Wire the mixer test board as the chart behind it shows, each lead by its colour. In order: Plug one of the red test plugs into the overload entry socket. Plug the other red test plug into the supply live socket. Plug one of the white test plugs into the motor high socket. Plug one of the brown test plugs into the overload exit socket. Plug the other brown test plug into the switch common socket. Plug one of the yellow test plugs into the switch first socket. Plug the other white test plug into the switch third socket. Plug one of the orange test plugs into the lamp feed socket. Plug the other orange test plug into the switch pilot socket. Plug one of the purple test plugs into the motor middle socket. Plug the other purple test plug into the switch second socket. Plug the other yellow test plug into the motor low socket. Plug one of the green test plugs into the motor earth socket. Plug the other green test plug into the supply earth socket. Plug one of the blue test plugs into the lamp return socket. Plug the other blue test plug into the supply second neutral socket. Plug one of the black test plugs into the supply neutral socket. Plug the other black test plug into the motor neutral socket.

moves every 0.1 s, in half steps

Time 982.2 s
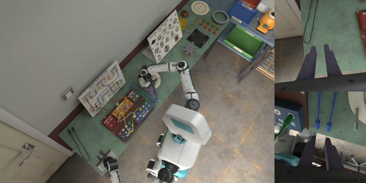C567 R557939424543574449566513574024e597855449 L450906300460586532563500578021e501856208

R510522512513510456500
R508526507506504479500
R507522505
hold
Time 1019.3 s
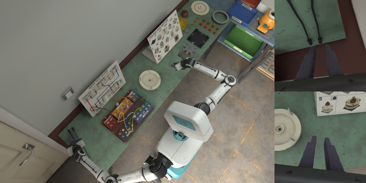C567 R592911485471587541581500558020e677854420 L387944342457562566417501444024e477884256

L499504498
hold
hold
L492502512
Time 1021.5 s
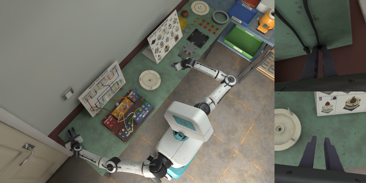C567 R592911485471587541581500558020e677854420 L381954351456561566417500445011e476887282

L500492500498500501500
L502478499497502503500
L506448501490510510500
L513420503481518521500e482464421
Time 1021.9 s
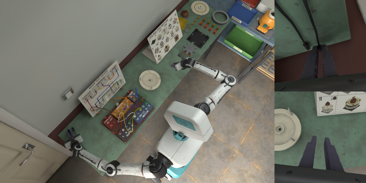C567 R592911485471587541581500558020e677854420 L381949351456562565415494447011e475886274

L520400502473524527500
L524392501467530532500
L535390502464536535500
L549398504461538537500
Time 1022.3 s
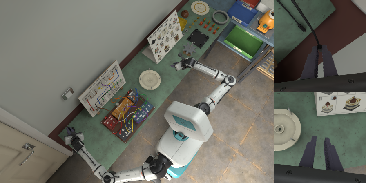C567 R592911485471587541581500558020e677854420 L386926351453566559412463472011e471874259

L573420505459540538500
L595446505458542537500
L608472505455542537500
L612488507454544535500e504480476
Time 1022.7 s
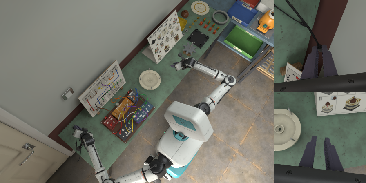C567 R592911485471587541581500558020e677854420 L406913352450569552425435514011e472866249

L613498506453546534500e500480490
L612500504453546531500
L610502506453546531500
L610502506452546529500
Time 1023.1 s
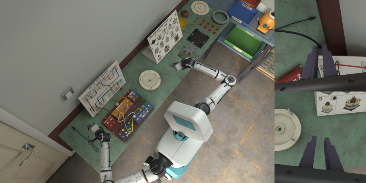C567 R592911485471587541581500558020e677854420 L430913352448573544455432559011e472863248

L614502507450546528500
L616500506452548526500e485490548
L619502506451548525500
L619502506451546522500
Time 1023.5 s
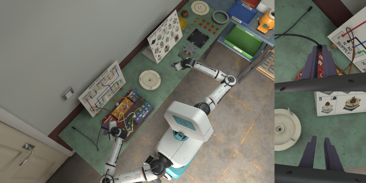C567 R592911485471587541581500558020e677854420 L455913353446576536495454589011e469862257

L620502505452546521500
L617504505454544519500e490492608
L613516506457540517500
L603530506462536513500e507494616
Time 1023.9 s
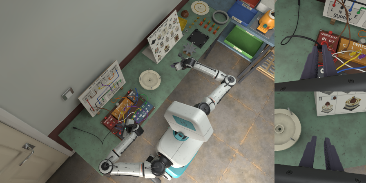C567 R592911485471587541581500558020e677854420 L480914354444578528530487595011e467861279

L569550503474524506500e510498579
L534560501487512503500e509512539
L514550499e506520513
L504528499e501510502
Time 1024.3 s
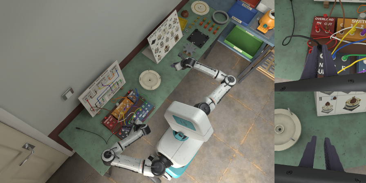C567 R592911485471587541581500558020e677854420 L490925354444579525541501591011e470863291

L501512502e499502498
Le499500498
L500500500
hold
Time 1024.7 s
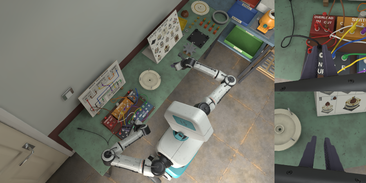C567 R592911485471587541581500558020e677854420 L490927354444579525541500591011e470864291

L500502497
L503510487
L505522478
L503534482
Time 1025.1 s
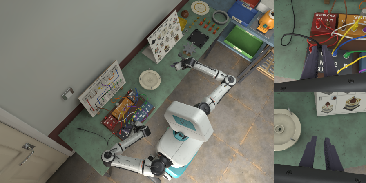C567 R592911485471587541581500558020e677854420 L491929351444579525541500591011e470865289

L501540492
L500538497
L500530500500502500500
L499518506
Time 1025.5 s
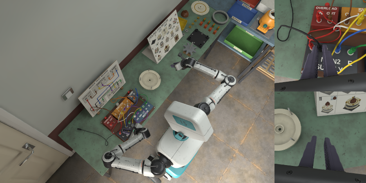C567 R592911485471587541581500558020e677854420 L491937350444579525541500591011e470870288

L499508511
L499502514
L497500513
L498500507
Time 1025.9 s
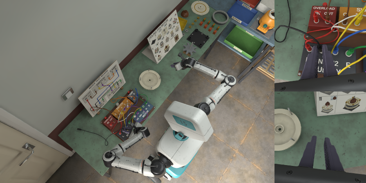C567 R592911485471587541581500558020e677854420 L490938353444579525542500591011e471870289

L500500503
L500504500
L500508500
L500510500
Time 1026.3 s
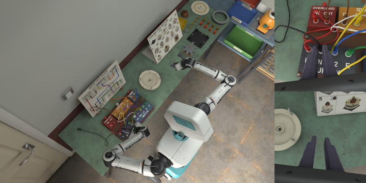C567 R592911485471587541581500558020e677854420 L490939353444579525542500591011e471871290

L500510500
L500508497
hold
hold
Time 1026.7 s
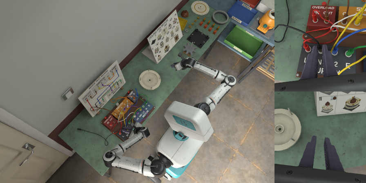C567 R592911485471587541581500558020e677854420 L490940353444578526542500591011e471871290

L500512497
L501520494497498497500e501502502
L501526492495498494500
L504530489492500494500
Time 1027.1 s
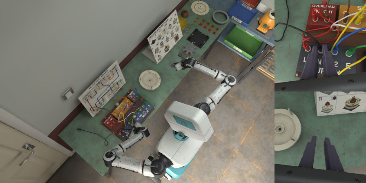C567 R593911485471587541581500558020e677854420 L490942353444579526541500591011e471872290

L504526489
L504522489
L502512493497500497500
L500502497500500500500
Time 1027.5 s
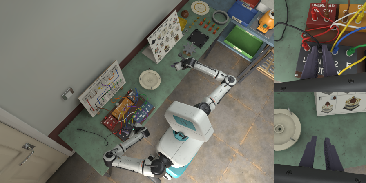C567 R592911485471587541581500558020e677854420 L490942353444579526542500591011e471872290

L500498497
hold
hold
L500500500500500500500
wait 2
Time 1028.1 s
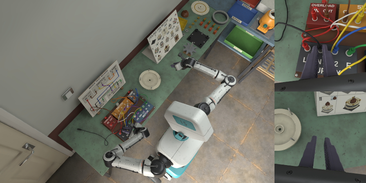C567 R592911485471587541581500558020e677854420 L490942353444579526542500591011e471872289

hold
L500500500500500500512
hold
hold
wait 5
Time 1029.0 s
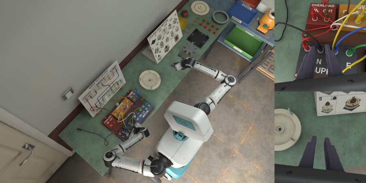C567 R592911485471587541581500558020e677854420 L490942353444579526542500591023e471872289

L503496497
L509488495
L516474492496498495500
L527456489488498479500
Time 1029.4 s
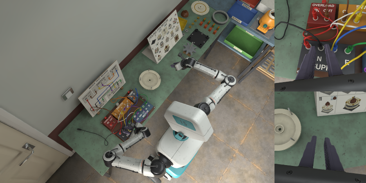C567 R592911485471587541581500558020e677854420 L493938352447581524541500591023e471871290

L525436487479506468500
L508414488470526470500
L481412492468544480500
L442438498468558492500e488428453
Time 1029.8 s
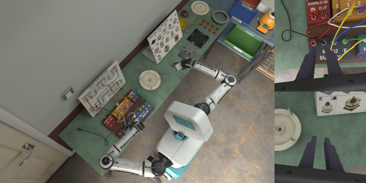C567 R592911485471587541581500558020e677854420 L492921350467593514562510578023e467858283

L414468503470568504500
L406486505472570510500
L407496503475570513500
L412500502475572517500
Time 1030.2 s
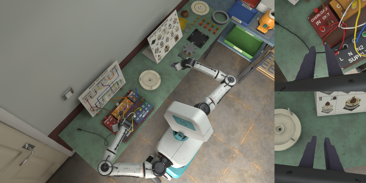C567 R592911485471587541581500558020e677854420 L472918351467594512590528532023e466850274

L413500501475572520500
L417498503474570521500e500480482
L420500503472568523500
L420500503472568523500
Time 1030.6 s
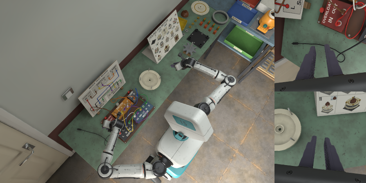C567 R592911485471587541581500558020e677854420 L454918352459590513587543477023e467847270

L419500502471568524500
L419498502469566525500
L419500505466564525500
L419502505465562526500
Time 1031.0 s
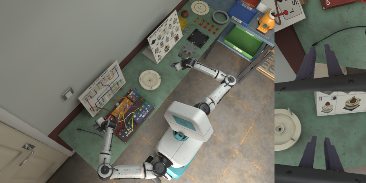C567 R592911485471587541581500558020e677854420 L435918352450585514555544429023e467845269

L417508503463562528500e500490510
L419522502462560529500e500492513
L424538502460558530500e498510517
L437562502459556528500e497524525
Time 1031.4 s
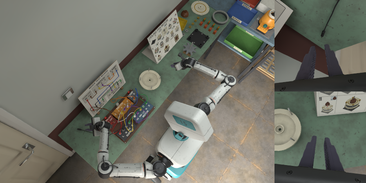C567 R592911485471587541581500558020e677854420 L418924353438577515509526404023e467845272

L452580501459552528500e498532530
L468586502463546528500e501536536
L483578501471534521500
L494554499486516511500
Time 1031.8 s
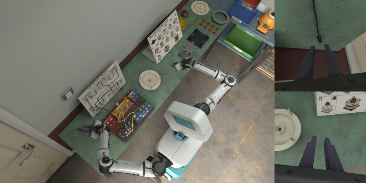C567 R592911485471587541581500558020e677854420 L412941353430570516477499403023e467852279

L499530498497504503500
L500512500
hold
hold
hold
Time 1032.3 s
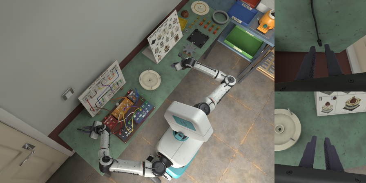C567 R592911485471587541581500558020e677854420 L411944353430569516477499403023e467855280

Re500486500 L485504504e502498512
L469510507500498500500
L458524511500494500500
L455538514502492499500
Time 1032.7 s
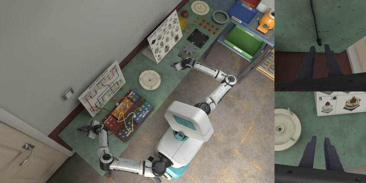C567 R592911485471587541581500558020e677852420 L406947354430570515479499402023e468856285

L465538511
L481534505
L493524501
L497512500
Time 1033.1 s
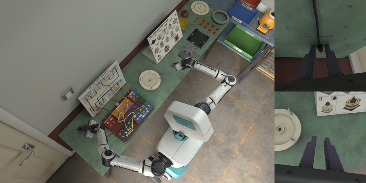C567 R592911485471587541581500558020e677852420 L400954356430570514481500402023e469862290

hold
L497504500
L497504500500500500477
hold
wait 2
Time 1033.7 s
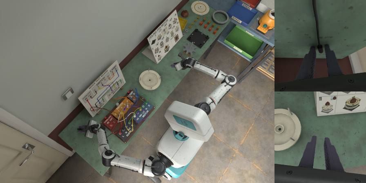C567 R592911485471587541581500558020e677852420 L400954356430570514481500402023e470863290

hold
L499504498
hold
hold
L502496493
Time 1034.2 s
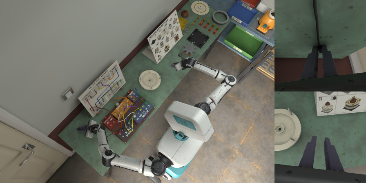C567 R592911485471587541581500558020e677852420 L400954356429570514481500402012e469863290

L507486484503498497500
L516462466511492494500
L528440449518486490500
L535424435524482485500
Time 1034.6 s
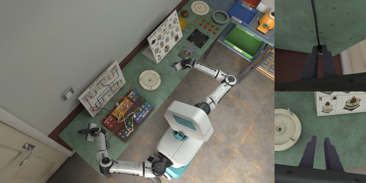C567 R592911485471587541581500558020e677852420 L405945347432572516488511401012e467857278

L538416430528478480500e500442383
Re498498501 L541414427528472477500e513448386
L544414428529470476500e524458387
L552416437528468474500
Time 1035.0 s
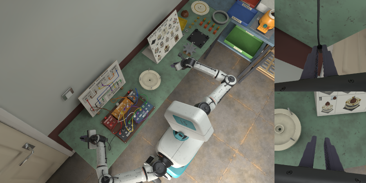C567 R592911485471587541581500558020e677852420 L414926331441578520512532406012e469846253

L566420451527466473500
L585436487526464471500
L601456523526462469500
L605478553523460468500
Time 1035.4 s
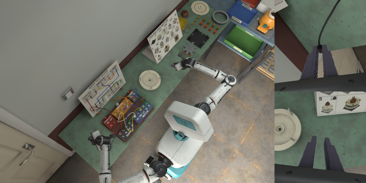C567 R592911485471587541581500558020e677853420 L433913331453586522544544422012e473843242

L604494570522458469500e477486560
L603500576520456471500e475486574
L602500577521456472500e479490576
L600500576521454475500e483496581
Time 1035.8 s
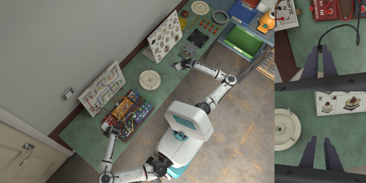C567 R592911485471587541581500558020e677852420 L456913347465591522575542449011e469840257

L599498574519454476500e487498583
L599500574518454478500e492502592
L599500574519454482500e497502595
L598500575520454484500e504506597
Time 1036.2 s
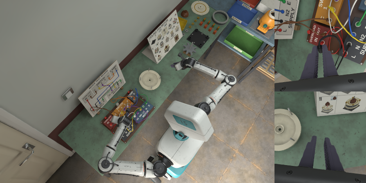C567 R592911485471587541581500558020e677852420 L478913364470593523593534484012e467840277

L598500575523456487500e509510593
L596500574525458487500e517514594
L598500572528458490500e524518596
L596500574531460490500e534522599
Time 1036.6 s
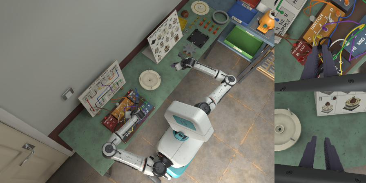C567 R592911485471587541581500558020e677852420 L499913380469590531595525520012e471843299

L598498575533462493500e541522598
L598500575536466494500e550526596
L596502574539468494500
L591514570542472494500
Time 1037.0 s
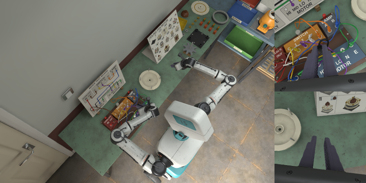C567 R592911485471587541581500558020e677852420 L521914396463581546586511549012e482849320

L582530562540478496500
L555546543529486497500
L528558521516492497500e530542522
L509548508e513524507
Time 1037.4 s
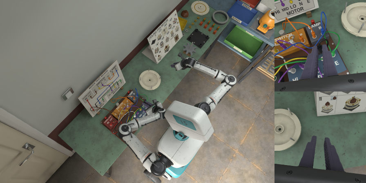C567 R592911485471587541581500558020e677852420 L531924404459572556581500559012e493860331

L502528499
L500512497
hold
hold
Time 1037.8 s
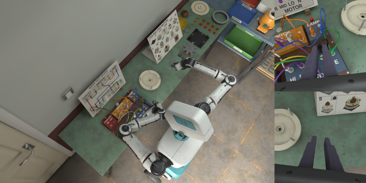C567 R592911485471587541581500558020e677852420 L531926404460572556581500558012e494862331

L496488498500504500500
L495476497500510500500
L493466495499524498500
L491460492497540500500
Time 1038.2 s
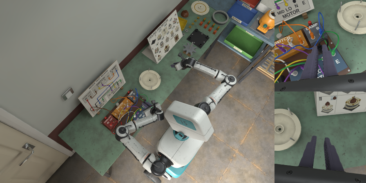C567 R592911485471587541581500558020e677852420 L530921403468573561588500547012e489858328

L489460486500548500500e439452431
L489464483503550500500e441452422
L488466479503548500500
L487466475504544502500
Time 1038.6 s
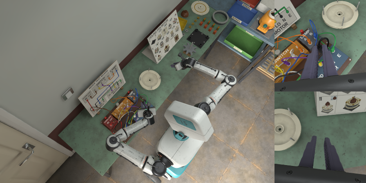C567 R592911485471587541581500558020e677852420 L527912399492571570599500512012e476848310

L488470476503530500500
L492478484503514500500
L495488494
L499498498500502500500
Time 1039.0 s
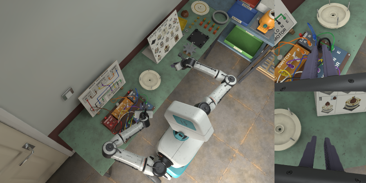C567 R592911485471587541581500558020e677852420 L526909396499570571600500501012e471844300

hold
hold
L510498500497490500500
L520496499497478500500
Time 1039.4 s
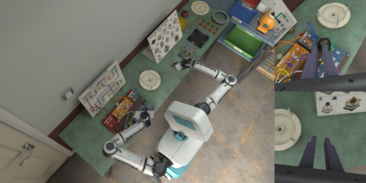C567 R592911485471587541581500558020e677852420 L527908396496571570600500506012e472844301

L526500500494462499500e537504581
L525506503493450498500e558508603
L522510505494444499500
L518514506498442501500
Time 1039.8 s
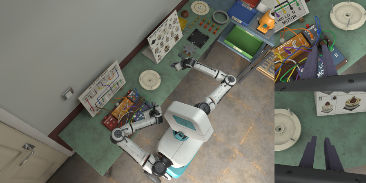C567 R592911485471587541581500558020e677853420 L533910396471574561591500542012e483846321

L513518507503442503500
L512522508504444505500
L510530512505452503500e576530559
L507540518505464503500
